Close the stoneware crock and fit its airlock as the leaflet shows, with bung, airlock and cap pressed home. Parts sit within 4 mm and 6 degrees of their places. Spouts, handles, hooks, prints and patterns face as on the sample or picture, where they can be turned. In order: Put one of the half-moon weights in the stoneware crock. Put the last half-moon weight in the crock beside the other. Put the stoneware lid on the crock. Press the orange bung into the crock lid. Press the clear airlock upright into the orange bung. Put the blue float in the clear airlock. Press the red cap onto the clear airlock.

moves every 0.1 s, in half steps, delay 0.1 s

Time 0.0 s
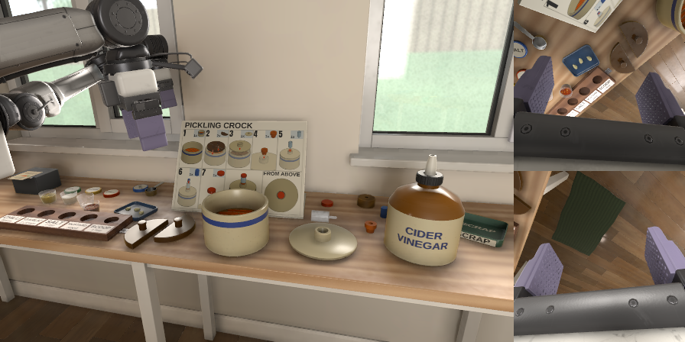C519 R450530381508600506552501415094e383505332 L427532506518598492535486407094e358500562

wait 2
L499502502
L498506503499498502500
L496510507499494502500
L495512508497492501500e494514506
L493516507496492502500e491512506
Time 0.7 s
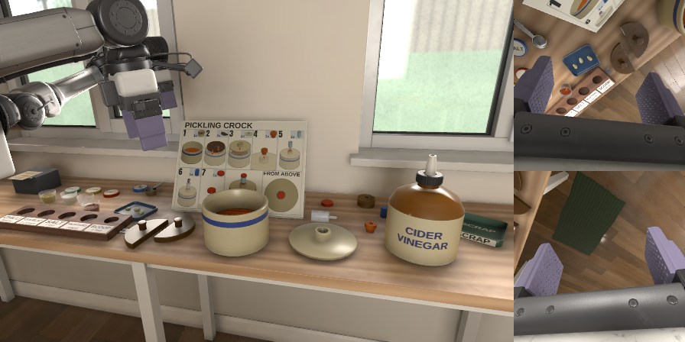C519 R450530381508600506552501415094e383505332 L427533507518598492538486409094e357502563

L490520508496492502500e491516506
L490524508496490502500e492524509
L490528508495488504500e495530508
L490532505494488506500e497534508
L488534500494488506500e497536508
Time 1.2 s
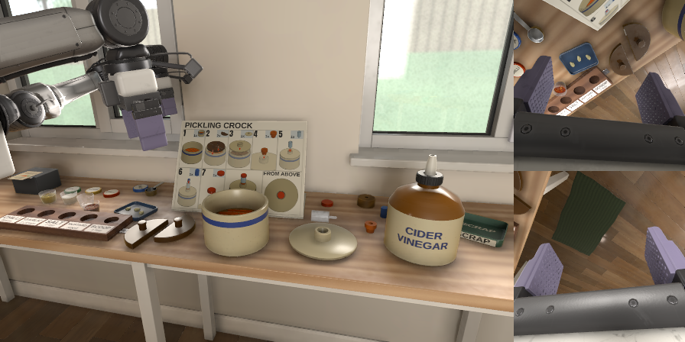C519 R450530381508600506552501415094e383505332 L424540509516598489547483413094e355508565

L489536495494488506500e500540507
L488540490494488506500e504544505
L488540485496488507500e508540503
L488540478496490507500e513544501
L490542470493492507500e520546498
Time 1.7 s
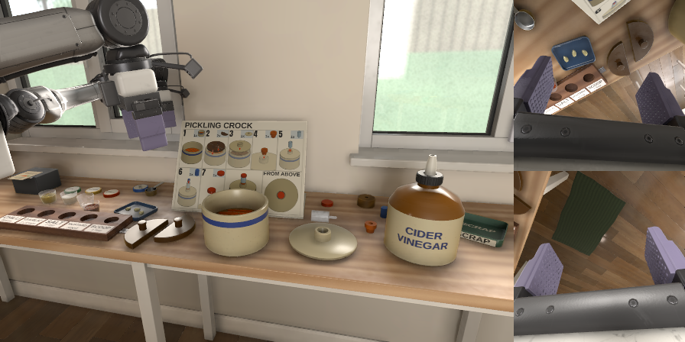C519 R450530381508600506552501415094e383505332 L421550507512598486557482420094e355518567

L491540461494494506500e523546493
Re498500499 L492538457496494507500e530544490
L492534452498496506500e536542488
L491528447500498504500e541536484
L491528442500498504500e543528480
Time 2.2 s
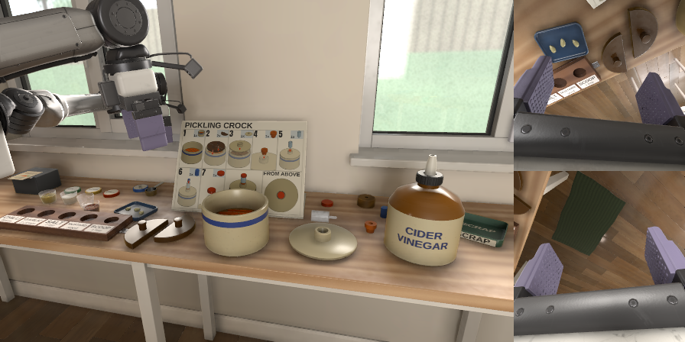C519 R450530381508600506552501415094e383505332 L419559496507598483562482423094e362530565

L491522440501500503500e544524478
L491518440503502502500e549514474
L490516441506504502500e550506473
L489512443508502498500e553500469
L487508446509502496500e550494470
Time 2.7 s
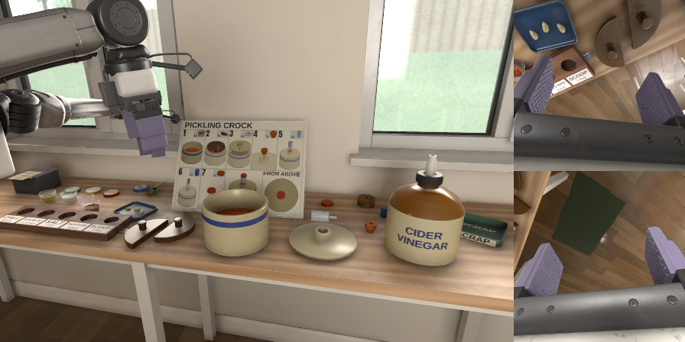C519 R450530381508600506552501415094e383505332 L416565480505599486561486422094e375536558

L488504452509504496500e549488465
L487502456512504496500e548480466
L489502462513504494500e544472468
L490500467513502491500e539470468
Re500496500 L491496473514502490500e535466470
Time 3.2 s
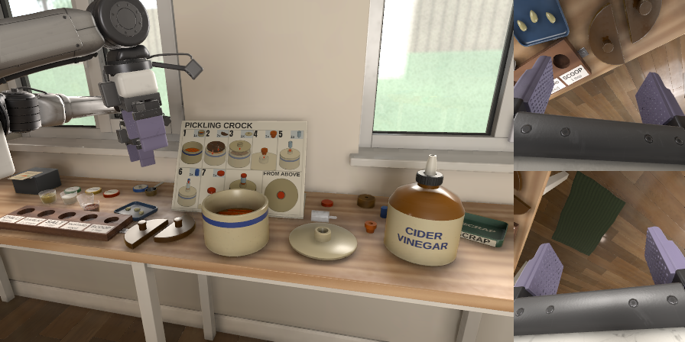C519 R450530381508600506552501415094e383505332 L413566468509599496558492419094e388532549

Re498498499 L491498477514502490500e531464470
L491498485514500490500e526466474
L493494489513500491500e523462472
L495494492513500491500e518462479
L498494496513500491500e515462481
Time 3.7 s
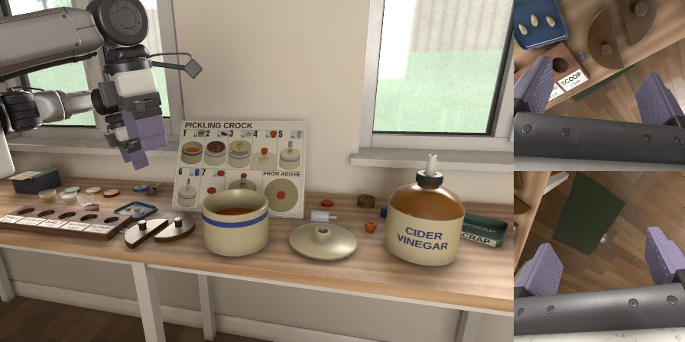C519 R450530381508600506552501415094e383505332 L411565463519598509557496418094e396522542

L497494498511498490500e512464481
L497496501510498492500
L499496502509500494500e507476485
L499496502506500494500
L500496500503498495500e503480492
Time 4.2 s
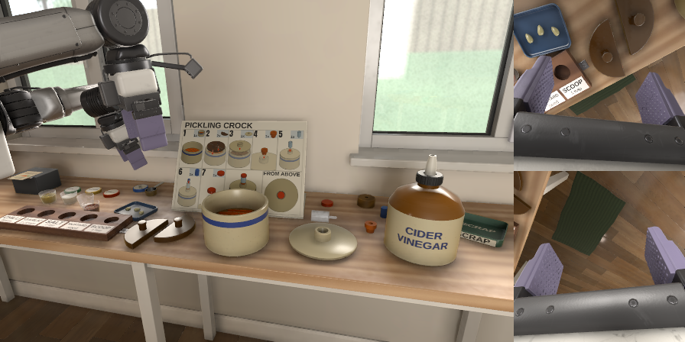C519 R450530381508600506552501415094e383505332 L410564463526595518558500418094e399514537

L499498502504498498500e503484492
L500498500
L500500500501500498500
hold
hold
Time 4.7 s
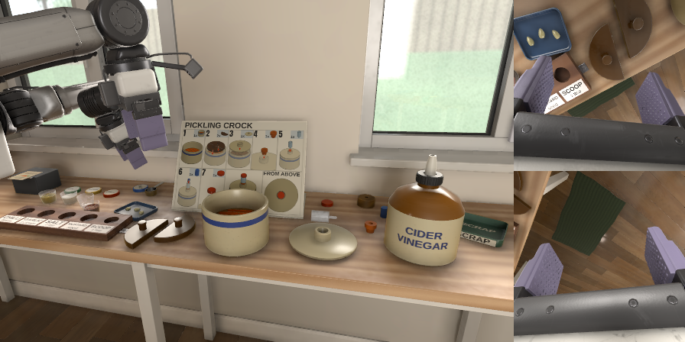C519 R450530381508600506552501415094e383505332 L410563463528594520559500419094e399511535

L499512497500500500466
L502526494500498500500
L502548485501494498500
L504568479502492497500
L504588472504490498500
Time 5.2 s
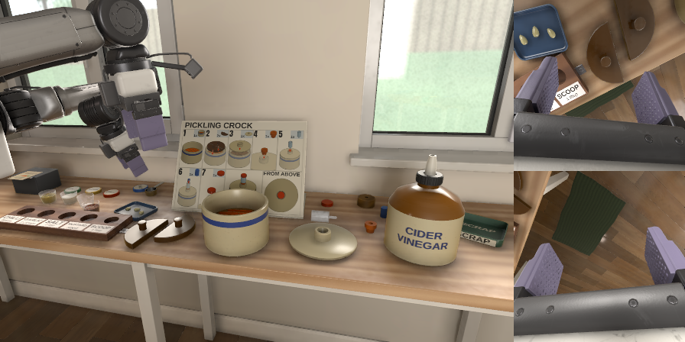C519 R450530381508600506552501415094e383505332 L411571461528594522561500421080e402513533

L504598467502488497500
L504592472502490497500e535544449
L503578481502492497500
L502556489501494498500
L502538494500496500500
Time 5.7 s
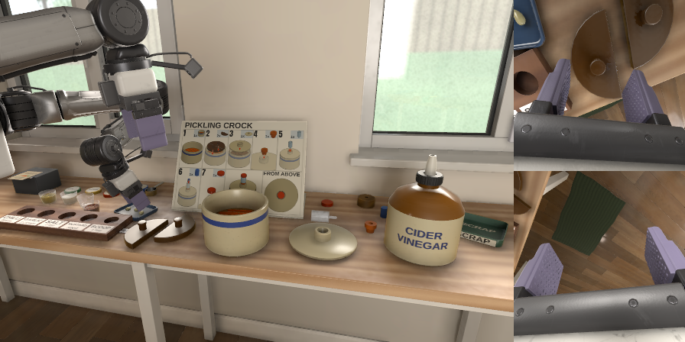C519 R450530381508600506552501415094e383505332 L412594455528592527568500427060e411525520

L501518498
hold
hold
L502514501500500500480
L505530503
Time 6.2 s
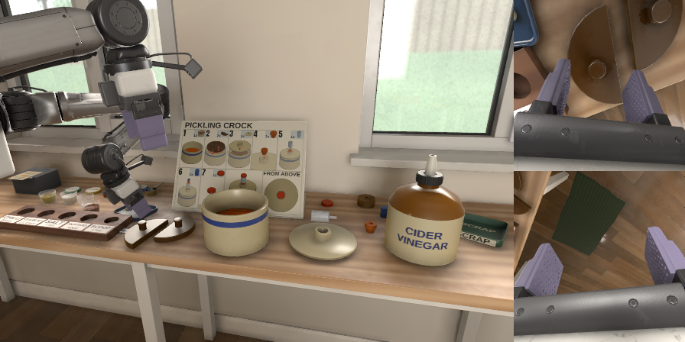C519 R450530381508600506552501415094e383505332 L412597454528592527569500427060e412528518

L504542505
L504542505
L502534504
L503524502500500500460
L502512501
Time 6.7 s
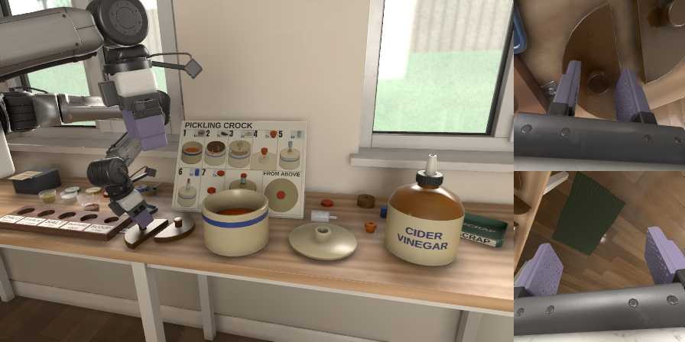C519 R450530381508600506552501415094e383505332 L413607455528592527569500428035e412534518

hold
hold
hold
L500488500500502500500
L499474502500506500500
L501454503500512500500
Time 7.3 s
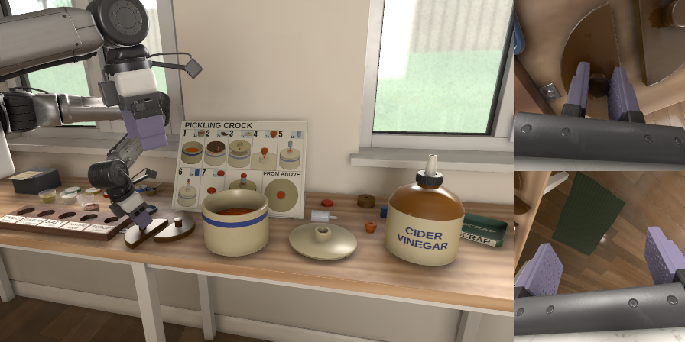C519 R450530381508600506552501415094e383505332 L413607455528592527569501427023e412534518

L502434504500518500500e493454519
L508420505500526500500e486442526
L517416506500532500500
L532422509500536500500
L548428507500538500500
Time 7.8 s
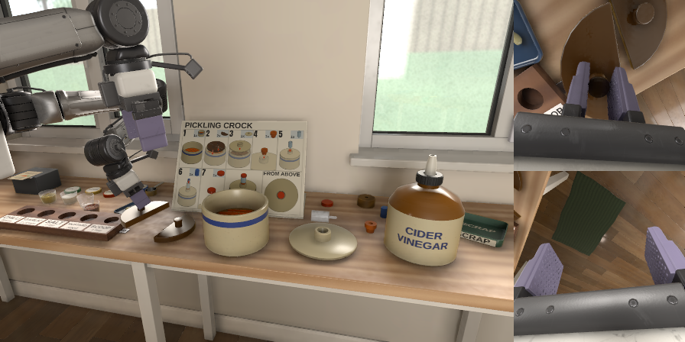C519 R450530381508600506552501415094e383505332 L415591457532592521553501415023e409523524

L564442503498538499500
L574452499498538499500
L582462498501536498500
L587466494501536498500e494482506
L588474492500538500500e498486499
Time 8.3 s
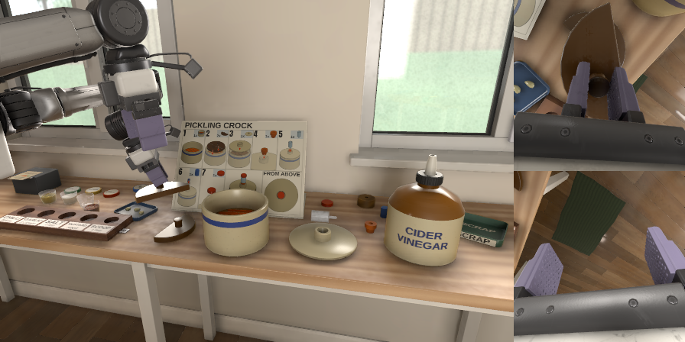C519 R450530381508600506552501415094e383505332 L432576457538592508521500402023e402516532

L589478490500538500500e503492495
L590482489500538500500e510494485
L588486487500538500500
L590490486501538498500
L590494486499538497500
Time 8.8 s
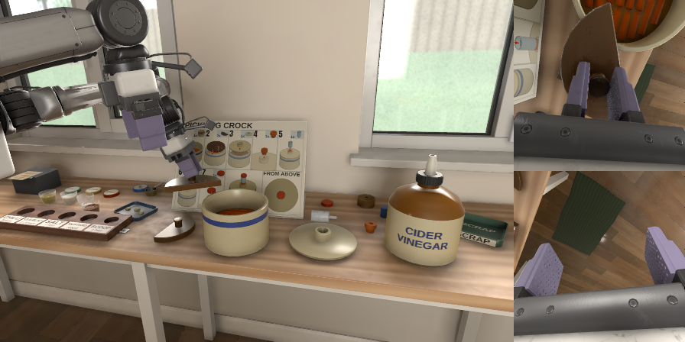C519 R450530381508600506552501415094e383505332 L455571454537593495486500401023e404513530

L588500485498538499500
L582508486500536500500
L571514486500532500500
L558518487500528500500
L539518491500520500500e514510474
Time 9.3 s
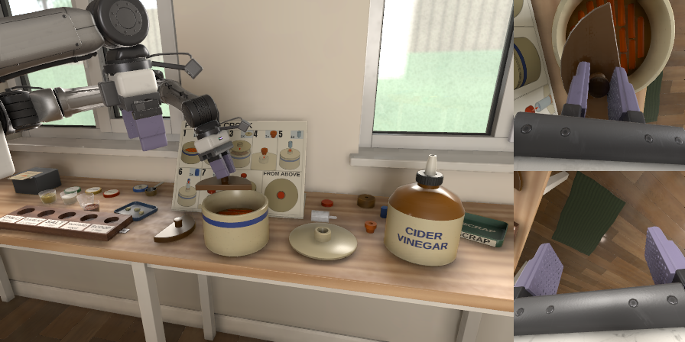C519 R450530381508600506552501415094e383505332 L477572451534592482455500411023e410517521

L522516495500514500500
L508514498
L500512500
hold
L500500500
